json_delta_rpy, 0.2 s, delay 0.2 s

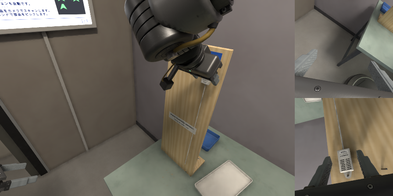R 511 -219 551, 44 -64 -63, 83 56 0, 54. L 463 421 208, 51 -56 -65, -60 -78 20, 110. Camera 139 -8 726, 84 -7 -54, -9 -100 0

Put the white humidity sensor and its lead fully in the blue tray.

{}
